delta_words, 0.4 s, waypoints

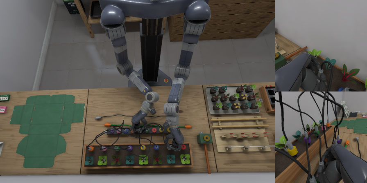R -42 1085 160, 13 72 -68, -97 -6 -25, 4, tips 17 33 106, 18 60 108, 6 44 70, -10 41 61, -22 40 56. L 131 1026 54, -42 72 -55, -79 0 61, 5, tips 21 -33 106, 18 -61 108, 6 -45 63, -10 -43 56, -22 -42 51. Base. Camera 1143, -5 93 37, 100 5 0

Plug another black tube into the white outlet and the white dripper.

R up 10 near 2 tipright 2 open 7t500496500i499505500m500501503r500500503l500500503 L left 2 up 14 near 2 tipleft 1 open 3t498503501i499497500m500501506r500501504l500501503 B500499500
